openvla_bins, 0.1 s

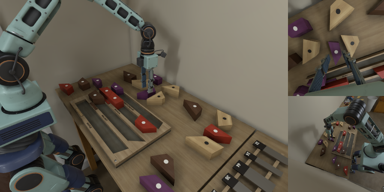R 16 -51 883, 0 82 57, 52 49 -70, 50. Base. Camera 537, -3 -82 -57

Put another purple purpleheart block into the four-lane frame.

128 129 128 128 128 128 92 128 128 128
